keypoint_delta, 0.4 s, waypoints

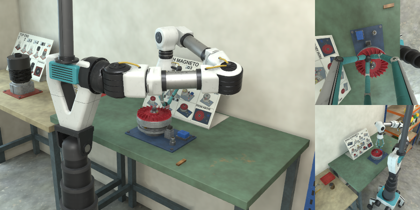R 40 626 1551, 1 100 0, -98 1 -18, 16, tips 0 -13 199, 13 8 199, -13 8 199. Base. Camera 791, 0 38 92, 100 -1 0

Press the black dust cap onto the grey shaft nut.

R454510529481501503514501497t500514495i480488491m520488491 B500500500
